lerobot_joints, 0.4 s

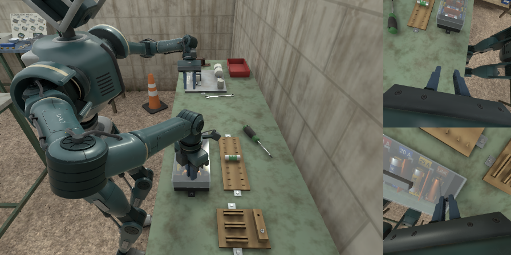R joints 99 54 -113 114 -92 74 19, 413 -239 74, 0 -1 -100, 64 -77 1, 10. L joints 37 66 -31 114 -77 84 -52, 393 234 153, 0 -57 -82, -100 0 0, 30. Torso joints 451. Camera 437 -706 623, -3 80 -61, 100 3 -2
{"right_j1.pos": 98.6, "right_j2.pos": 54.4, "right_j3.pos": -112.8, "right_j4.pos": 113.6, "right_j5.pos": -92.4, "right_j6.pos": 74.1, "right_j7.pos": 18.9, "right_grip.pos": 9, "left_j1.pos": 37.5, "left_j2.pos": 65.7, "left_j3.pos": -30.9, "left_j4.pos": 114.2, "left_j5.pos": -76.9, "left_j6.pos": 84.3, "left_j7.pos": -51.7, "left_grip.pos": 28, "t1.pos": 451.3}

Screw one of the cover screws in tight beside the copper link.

{"right_j1.pos": 97.1, "right_j2.pos": 54.6, "right_j3.pos": -111.9, "right_j4.pos": 113.2, "right_j5.pos": -92.9, "right_j6.pos": 74.2, "right_j7.pos": 61.9, "right_grip.pos": 0, "left_j1.pos": 37.1, "left_j2.pos": 65.6, "left_j3.pos": -31.1, "left_j4.pos": 114.1, "left_j5.pos": -77.2, "left_j6.pos": 84.0, "left_j7.pos": -52.0, "left_grip.pos": 28, "t1.pos": 454.3}
